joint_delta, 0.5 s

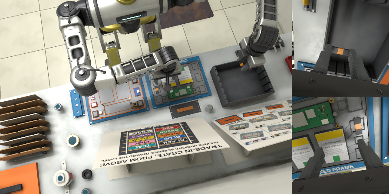R joints 99 1 -92 99 -81 87 -82, 325 82 40, 0 0 -100, -1 -100 0, 65. L joints 125 81 -110 110 -80 102 -62, 362 395 99, 0 0 -100, 100 -1 0, 33. Torso joints 232. Base. Camera 668 -67 989, -29 5 -96, 25 97 -2

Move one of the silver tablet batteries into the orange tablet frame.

R478466477490475477519500 L500500500500500500500496 B500500500
